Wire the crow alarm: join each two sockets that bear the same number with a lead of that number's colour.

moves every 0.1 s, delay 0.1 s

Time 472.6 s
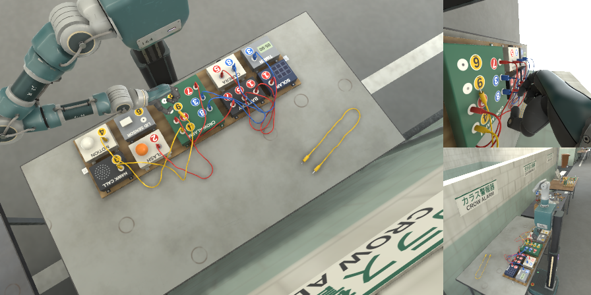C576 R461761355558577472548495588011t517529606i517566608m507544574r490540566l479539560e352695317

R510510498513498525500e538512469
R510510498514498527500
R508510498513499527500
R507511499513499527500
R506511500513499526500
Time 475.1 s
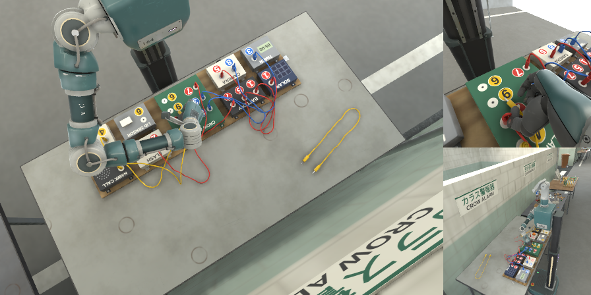C576 R463781356454586521543501590011t518528606i517566608m507544574r490540566l479539560e405712298

R500506502
R500506502
R500506501
R499507501
R499507502t499499500
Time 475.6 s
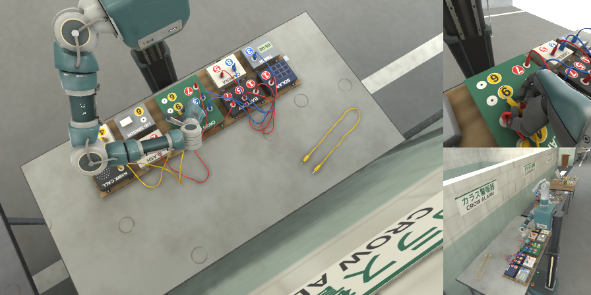C576 R463783356455587521543501590012t519528607i517566608m507544574r490540566l479539560e406713299

R499506502
R499506501
R499506501
R500498501t498500500
R500497502
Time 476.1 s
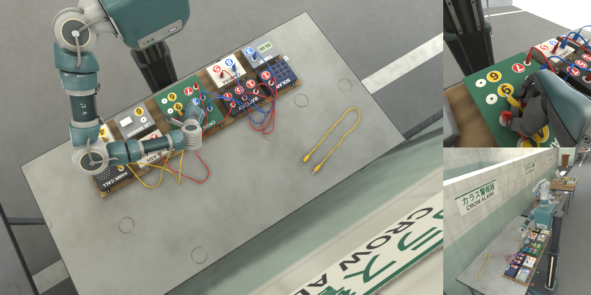C576 R463785356454586521543501590012t518527606i517566608m507544574r490540566l479539560e406714299

hold
hold
Rt499501501
hold
Rt500501501
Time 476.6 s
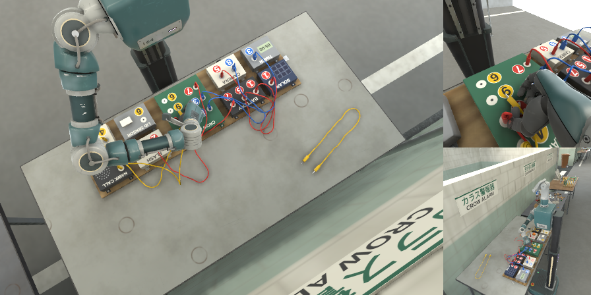C576 R463784356455587521543501590012t517528606i517566608m507544574r490540566l479539560e406714299

R500501502
R501502503
R502502504
R502502505
R502503505t500500499
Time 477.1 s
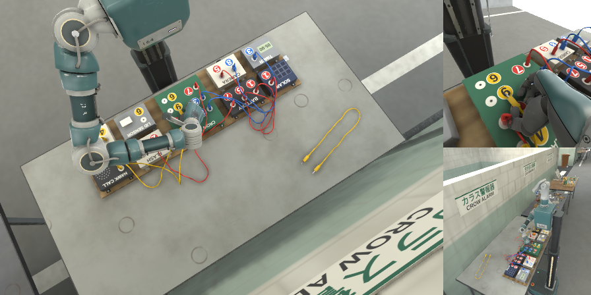C576 R464784357455587521543501590012t517528607i517566608m507544574r490540566l479539560e406714299

R502503505
R502503505t500501499
R502502505
hold
Rt499501500
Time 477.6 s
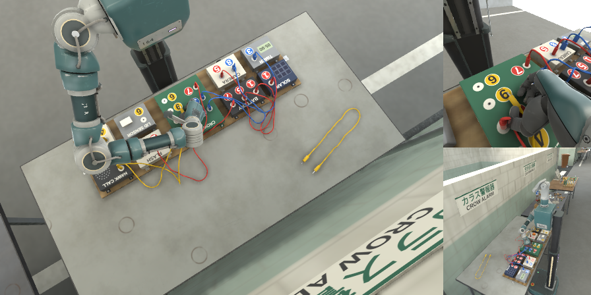C576 R464785359455587521543501590012t518528606i517566608m507544574r490540566l479539560e407715300

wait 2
R503501503500503499500t498501500
R506501504501506499500
R507501505501507499500
R507501505500506499500
R507501505500506499500
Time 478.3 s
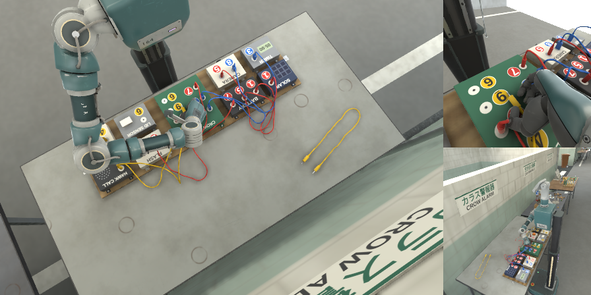C576 R466785360456587525549500587012t518528606i517566608m507544574r490540566l479539560e406716301

R507501505500507500500t498501501
R505501503500510500500
R503501501500514499500
R502500500500515499500t500501500
R502499501500515499500t501500499
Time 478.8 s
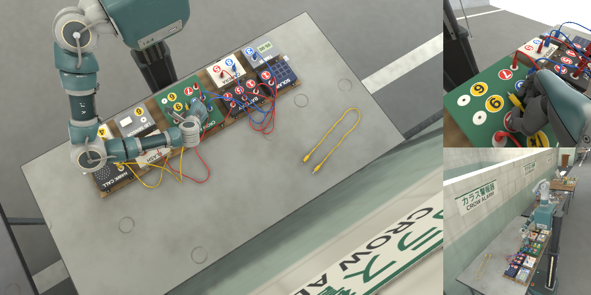C576 R469786361461586532563500578011t516529607i517566608m507544574r490540566l479539560e402717302

R502500501500515500500
R502500500500515500500
R502500500500515500500
R501500500500516500500
R501500500500516500500e482495503
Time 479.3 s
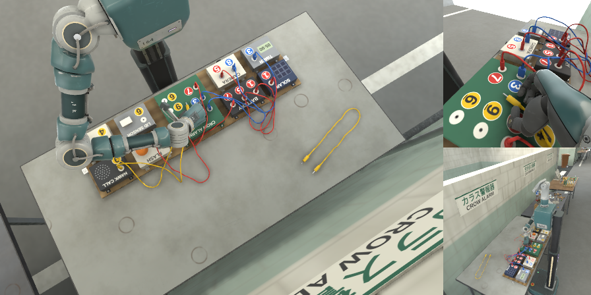C576 R470785361471586542582499558011t517529606i517566608m507544574r490540566l479539560e392716304

R501500500500515499500
R501500499499515500500
R501500500499515500500
R501500501500509500500t501499500
hold
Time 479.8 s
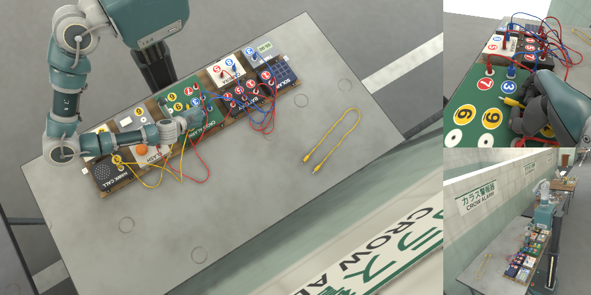C576 R471785361484587548595500532011t517529606i517566608m507544574r490540566l479539560e384714306

Rt501499501
hold
R499500502
R498500503
R497500504
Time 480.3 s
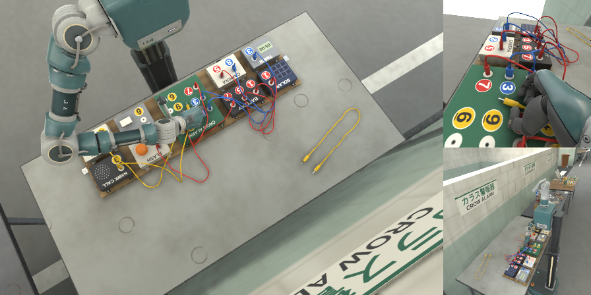C576 R471785361485586548595499530012t517528607i517566608m507544574r490540566l479539560e383714307

hold
hold
Rt501503499i501497500
Rt501505499i501495500
Rt500505500
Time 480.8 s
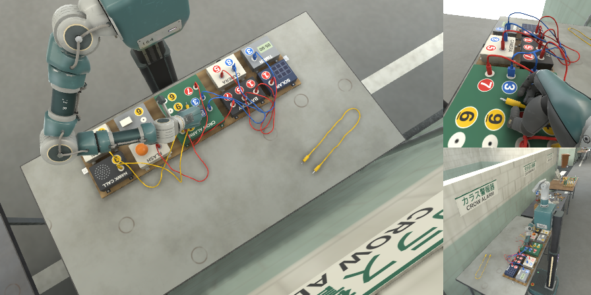C576 R470785361485586548595500530011t517529607i517565608m507544574r490540566l479539560e382714307

Rt500503500i500495500
Ri500495500
Rt500501500i500495500
Rt500502500i501495500m499500501
Rt500500499i500499500
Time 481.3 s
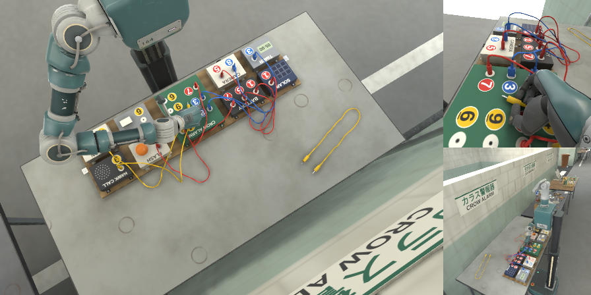C576 R470785361485586548595499530002t518534606i518558608m507544574r490540566l479539560e382714307

Rt500501499i500498499m500500499l500500499
Rt500503498i500496498m500500497r500500497l501500497
Ri501496498
R500502502m500500497r500500497
R500503502t501504499i501496498m500500497r500500497l501500497
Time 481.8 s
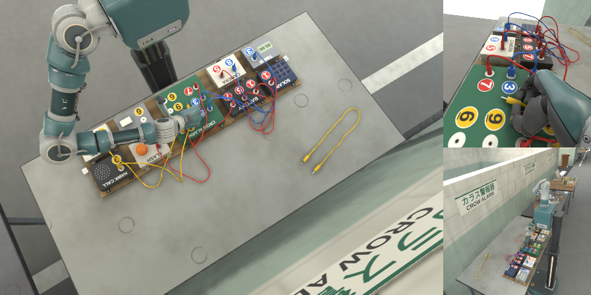C576 R470785361485586548595499530001t517534606i519556608m506544572r490540564l479539557e382714307

R500504501m500500497r500500497
R500504501m500500497r500500497
Rt500504499m500500497r500501498l500501498
Rm500500497
Rr499501498
hold
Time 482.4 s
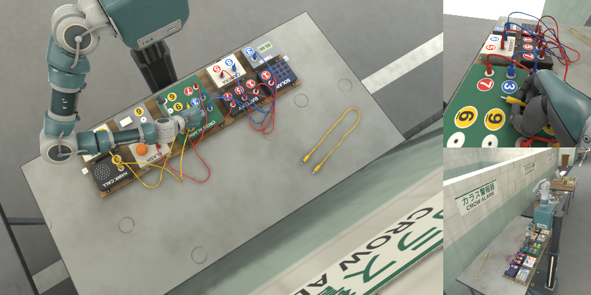C576 R470786361486586548595499530000t518534606i519556607m506544566r491540559l479540553e382715307

Rm500501499r499501499l500501499
hold
Rt500505498i501494498r500502499
Rt501511495i502490494m500500501r500501500
Rt501516492i503485491m500499500
R500503502t501517491i502484490m500500499r500501499
Rl500501499
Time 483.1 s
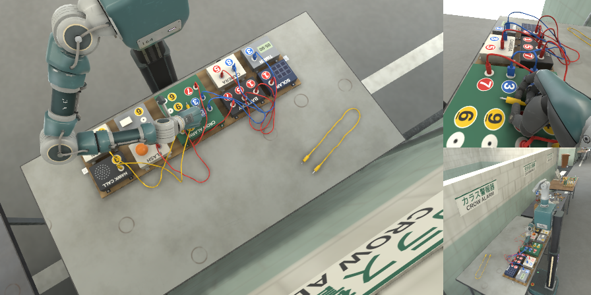C576 R470786361486586548595499530000t518535606i520556608m506544565r490542558l479541552e382715307

R499501501m500501498r500501498
R499499501
R499497502
R500494502
R500487502499501500500t501513493i502487492l500500499
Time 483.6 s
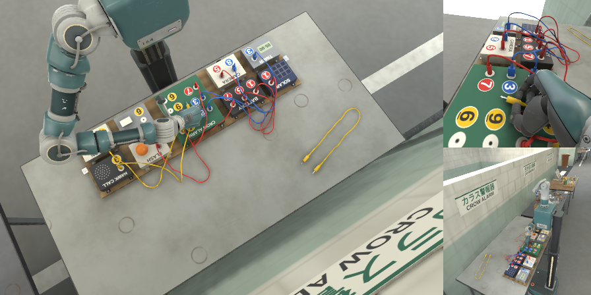C576 R470785361485586548595499530000t518535606i519556608m506545563r490543556l478542551e382714307

R500480501497500499500t501509496i502491495m500500499r500501499
R498478502489497496500t501508496i501491495
R496480503479494493500
R494482504474492491500
R492484502474492491500t501509496m500500501
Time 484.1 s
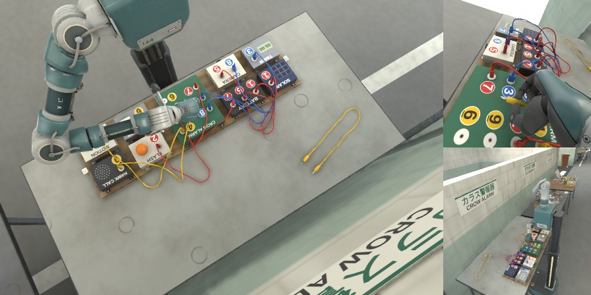C576 R469776361490595528594499535000t518535606i519556608m506545562r490544555l478542550e378712307

R490487502474493490500t501511494i502489493
R488489502474493489500t501510495i502490494
R486491503474492488500t501508496i501491495
R485493503474492487500
R485496502475492486500t501510495i501490494
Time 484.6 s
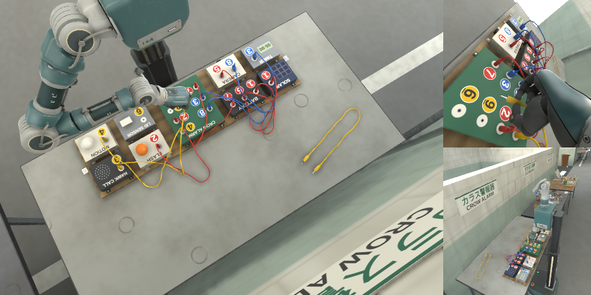C576 R463770360510598482588500548000t517535606i519556609m506545563r490544555l478542550e368712315

R484499502475493486500t501509495
R484503502475493485500t501508496i502491495
R485505502476492485500t501510495i502490494
R488508502478492485500t501512494i502488493
R490510502479493485500t501508496i502491495
